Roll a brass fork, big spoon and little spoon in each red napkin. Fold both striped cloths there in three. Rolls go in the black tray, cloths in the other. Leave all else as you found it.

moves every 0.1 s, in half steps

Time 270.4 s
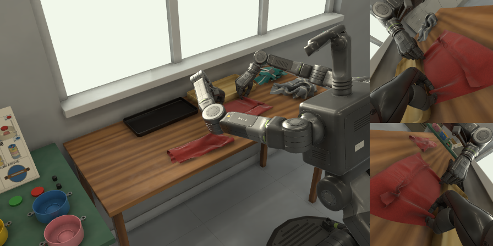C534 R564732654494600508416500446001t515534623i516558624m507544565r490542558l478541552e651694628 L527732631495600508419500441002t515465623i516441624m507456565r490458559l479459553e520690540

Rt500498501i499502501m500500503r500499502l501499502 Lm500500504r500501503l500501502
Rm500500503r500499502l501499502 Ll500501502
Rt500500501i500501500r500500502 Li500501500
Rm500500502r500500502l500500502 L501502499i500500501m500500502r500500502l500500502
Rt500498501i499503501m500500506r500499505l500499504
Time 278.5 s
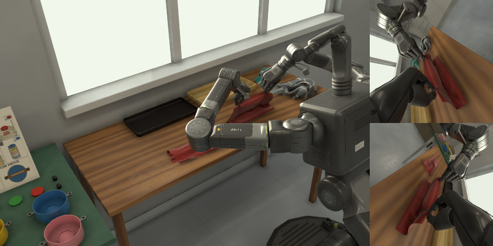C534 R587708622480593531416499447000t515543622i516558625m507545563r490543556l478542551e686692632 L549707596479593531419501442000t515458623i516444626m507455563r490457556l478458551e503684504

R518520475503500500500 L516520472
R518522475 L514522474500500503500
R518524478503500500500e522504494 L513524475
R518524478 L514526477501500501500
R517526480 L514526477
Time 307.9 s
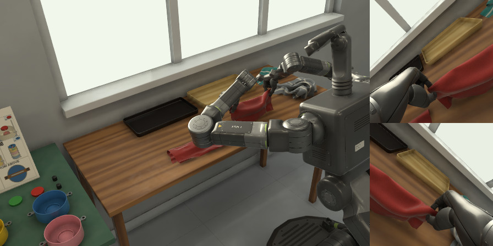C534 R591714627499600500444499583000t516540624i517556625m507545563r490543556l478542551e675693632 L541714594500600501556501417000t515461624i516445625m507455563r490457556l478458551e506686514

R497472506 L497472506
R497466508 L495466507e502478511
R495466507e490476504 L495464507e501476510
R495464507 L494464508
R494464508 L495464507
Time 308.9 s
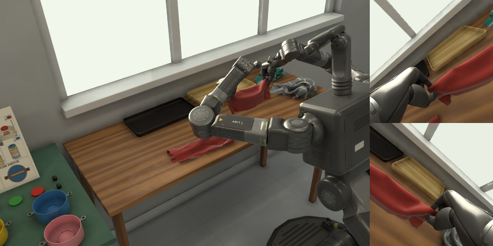C534 R588700631499600500444499583000t516540624i517556625m507545563r490543556l478542551e671684633 L538700598500600501556501417000t515461624i516445625m507455563r490457556l478458551e507679517

hold
hold
hold
hold
hold
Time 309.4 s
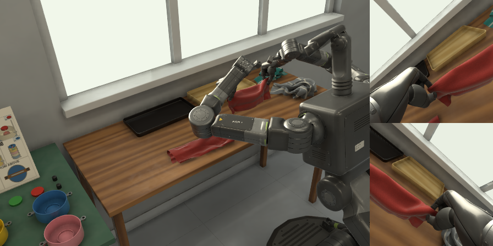C534 R588700631499600500444499583000t516540624i517556625m507545563r490543556l478542551e672683634 L538700598500600501556501417000t515461624i516445625m507455563r490457556l478458551e507679518

hold
hold
hold
B500501500
B500503500
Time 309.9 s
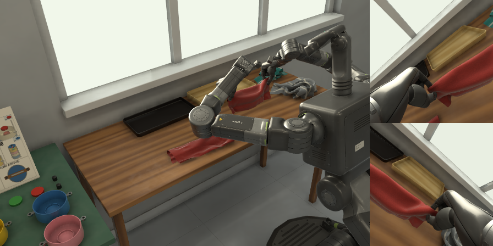C534 R588700631499600500444499583000t516540624i517556625m507545563r490543556l478542551e672683633 L538700598500600501556501417000t515461624i516445625m507455563r490457556l478458551e507679518

B500504500
B500505500
B501505500
B501506500
R500498500 B501507500
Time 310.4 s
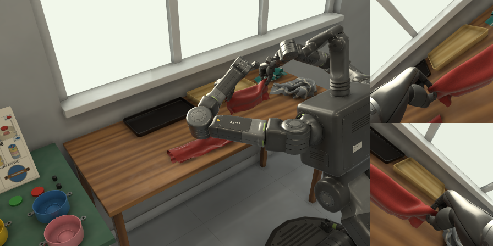C534 R586700630499600500444499583000t516540624i517556625m507545563r490543556l478542551e669683632 L536700597500600501556501417000t515461624i516445625m507455563r490457556l478458551e504679516

B500508500
B500509500
L500496497 B500510500
B501510500
B501510500
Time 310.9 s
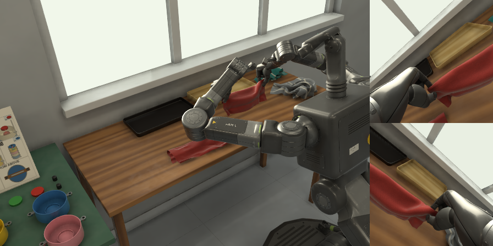C534 R581700627499600500444499583000t516540624i517556625m507545563r490543556l478542551e665683630 L531700594500600501556501417000t515461624i516445625m507455563r490457556l478458551e500678514

B501511500
B500511500
B500511500
B501511500
B501512500
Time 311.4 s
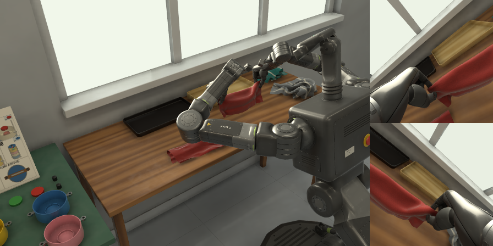C534 R577700624499600500444499583000t516540624i517556625m507545563r490543556l478542551e660683627 L527700591500600501556501417000t515461624i516445625m507455563r490457556l478458551e495678511

B501511500
B500511500
B501510500
B501510500
B501509500
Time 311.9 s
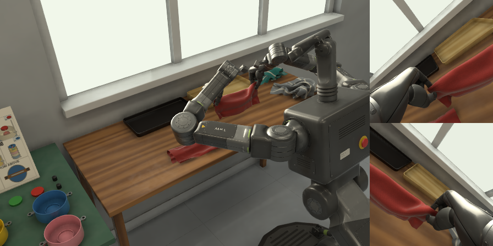C534 R572700622499600500444499583000t516540624i517556625m507545563r490543556l478542551e656683624 L522700588500600501556501417000t515461624i516445625m507455563r490457556l478458551e491678508

B500508500
B500507500
B500507500
B500506500
B500505500
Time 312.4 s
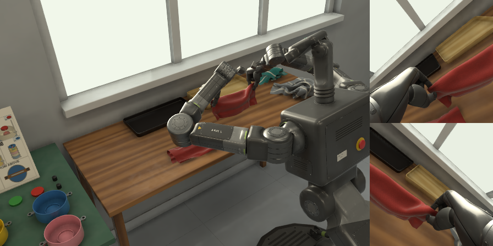C534 R569700620499600500444499583000t516540624i517556625m507545563r490543556l478542551e653683622 L519700586500600501556501417000t515461624i516445625m507455563r490457556l478458551e488678506

B500504500
B501503500
hold
hold
hold
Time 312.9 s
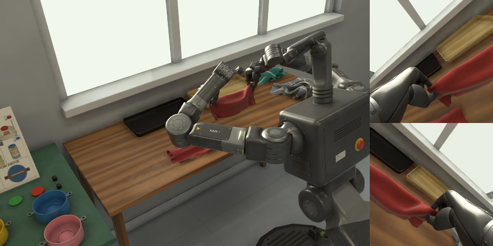C534 R568700619499600500444499583000t516540624i517556625m507545563r490543556l478542551e651683621 L518700586500600501556501417000t515461624i516445625m507455563r490457556l478458551e486678505

B500501500
hold
B500502499
hold
B500502500
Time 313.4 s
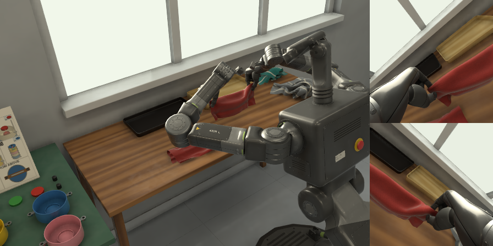C534 R568700619499600500444499583000t516540624i517556625m507545563r490543556l478542551e651683621 L517700586500600501556501417000t515461624i516445625m507455563r490457556l478458551e486678505

B500502501
B500503500
B500503500
B500504500
B500504500
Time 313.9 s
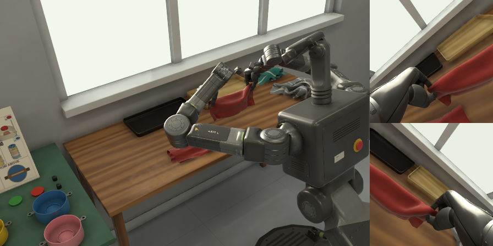C534 R566700618499600500444499583000t516540624i517556625m507545563r490543556l478542551e650683620 L516700585500600501556501417000t515461624i516445625m507455563r490457556l478458551e485678504

B500504500
B500504500
B500505500
B501505500
B501505500
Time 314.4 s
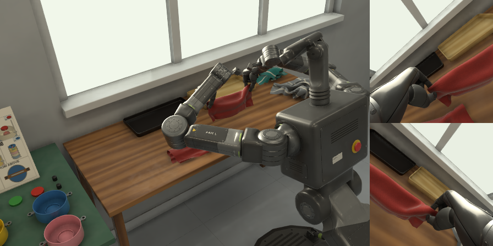C534 R564700617499600500444499583000t516540624i517556625m507545563r490543556l478542551e648683619 L514700583500600501556501417000t515461624i516445625m507455563r490457556l478458551e483678503

B500505500
B500505500
B500505500
B501506500
B500506500
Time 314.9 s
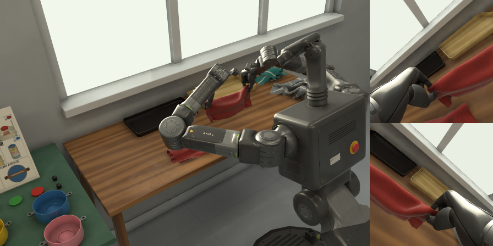C534 R562700615499600500444499583000t516540624i517556625m507545563r490543556l478542551e645683618 L512700582500600501556501417000t515461624i516445625m507455563r490457556l478458551e480678502

B500506500
B500506500
R503496497 B501506500
B501505500
B500505500
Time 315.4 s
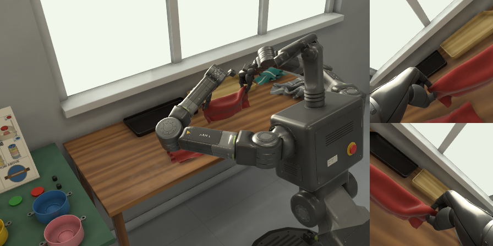C534 R559700614499600500444499583000t516540624i517556625m507545563r490543556l478542551e643683616 L509700581500600501556501417000t515461624i516445625m507455563r490457556l478458551e478678500

B500506500
B500506500
B501506500
B500505500
B500505500
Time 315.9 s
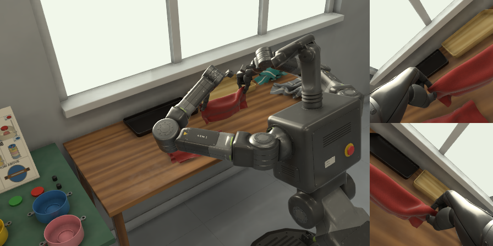C534 R557700612499600500444499583000t516540624i517556625m507545563r490543556l478542551e640683615 L506700579500600501556501417000t515461624i516445625m507455563r490457556l478458551e475678499

B500504500
B501504500
B500504500
B500505500
B500504500
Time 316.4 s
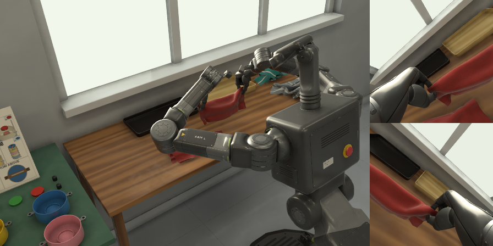C534 R555700611499600500444499583000t516540624i517556625m507545563r490543556l478542551e638683613 L505700578500600501556501417000t515461624i516445625m507455563r490457556l478458551e473679497

B501503500
B500503500
B500503500
B500503500
hold
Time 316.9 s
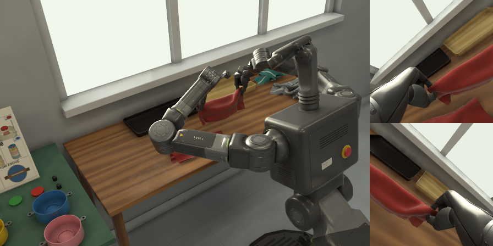C534 R554700610499600500444499583000t516540624i517556625m507545563r490543556l478542551e637683613 L503700577500600501556501417000t515461624i516445625m507455563r490457556l478458551e472678497

B500502500
hold
hold
hold
B500501500
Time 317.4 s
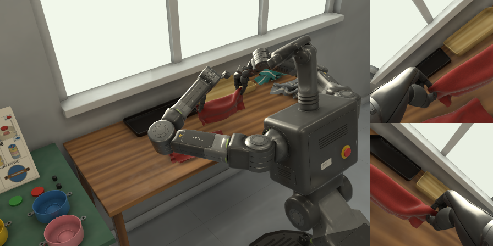C534 R553700610499600500444499583000t516540624i517556625m507545563r490543556l478542551e637683612 L503700577500600501556501417000t515461624i516445625m507455563r490457556l478458551e472678496

hold
B500502500
B500503500
B500504500
B501505500
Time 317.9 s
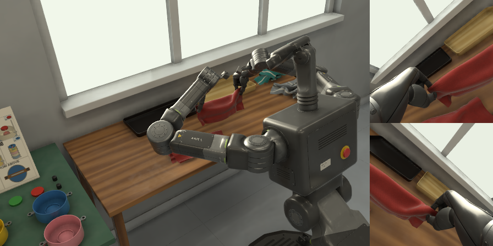C534 R552700609499600500444499583000t516540624i517556625m507545563r490543556l478542551e636683612 L502700576500600501556501417000t515461624i516445625m507455563r490457556l478458551e471678496

B501506500
B501507500
B500507500
B500508500
B500509500
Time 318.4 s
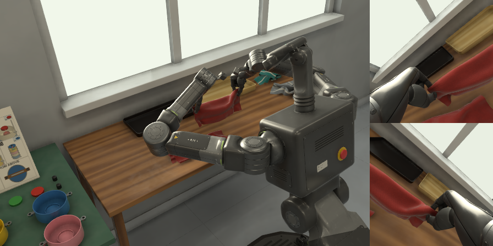C534 R549700607499600500444499583000t516540624i517556625m507545563r490543556l478542551e633683610 L499700574500600501556501417000t515461624i516445625m507455563r490457556l478458551e467678494

B501510500
B501510500
B501511500
B500511500
B500511500
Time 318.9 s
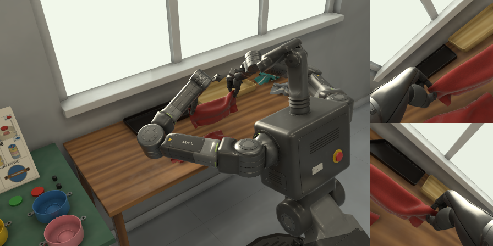C534 R544700605499600500444499583000t516540624i517556625m507545563r490543556l478542551e628683607 L494700572500600501556501417000t515461624i516445625m507455563r490457556l478458551e463678491

B501511500
B501511500
B501511499
B500511499
B501511500
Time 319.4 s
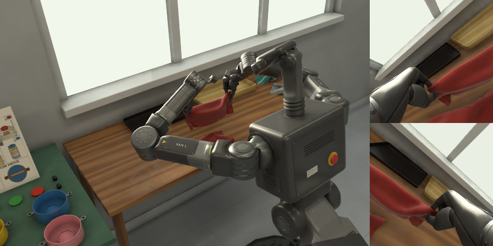C534 R540700602499600500444499583000t516540624i517556625m507545563r490543556l478542551e623683604 L489700569500600501556501417000t515461624i516445625m507455563r490457556l478458551e458678489

B500510501
B501509500
B500509500
B501508500
B500507500
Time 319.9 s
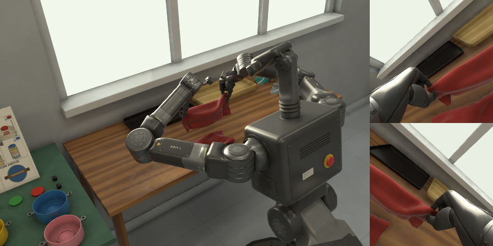C534 R535700600499600500444499583000t516540624i517556625m507545563r490543556l478542551e619683602 L485700566500600501556501417000t515461624i516445625m507455563r490457556l478458551e454678486

B500506500
B500506500
B501504500
B501503500
B500502500
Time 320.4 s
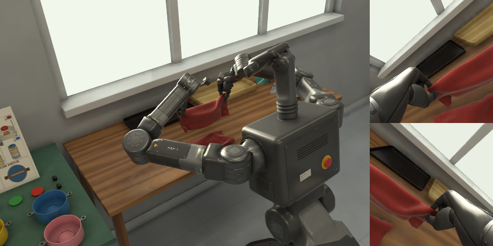C534 R533700598499600500444499583000t516540624i517556625m507545563r490543556l478542551e617683600 L483700565500600501556501417000t515461624i516445625m507455563r490457556l478458551e452678485

hold
hold
hold
B500501500
hold
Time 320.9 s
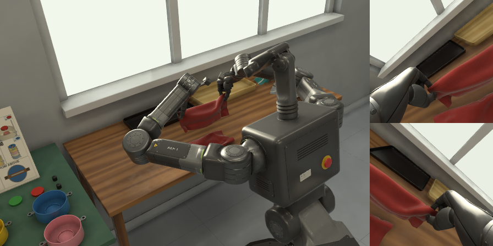C534 R533700598499600500444499583000t516540624i517556625m507545563r490543556l478542551e616683600 L483700565500600501556501417000t515461624i516445625m507455563r490457556l478458551e451678484

B500502500
B500502500
B500503500
B500503500
B500503500
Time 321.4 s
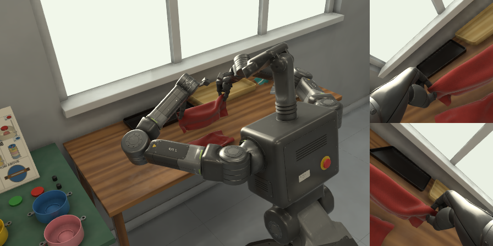C534 R532700597499600500444499583000t516540624i517556625m507545563r490543556l478542551e615683599 L482700564500600501556501417000t515461624i516445625m507455563r490457556l478458551e450678484

B501503500
B501503500
B500504500
B500504500
B500505500
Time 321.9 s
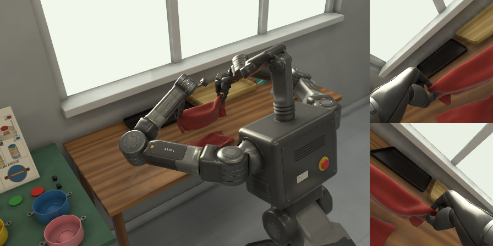C534 R530700596499600500444499583000t516540624i517556625m507545563r490543556l478542551e614683598 L480700563500600501556501417000t515461624i516445625m507455563r490457556l478458551e449679483

B500505500
B500505500
B501505500
B501505500
B500505500
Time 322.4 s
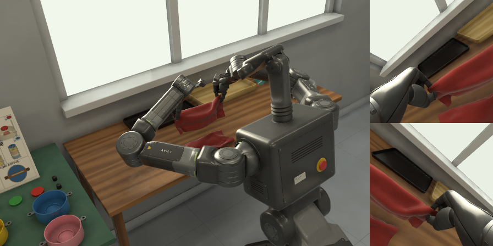C534 R528700595499600500444499583000t516540624i517556625m507545563r490543556l478542551e612683597 L478700562500600501556501417000t515461624i516445625m507455563r490457556l478458551e446678482

B500505500
B500506500
B500506500
B500506500
B501506500
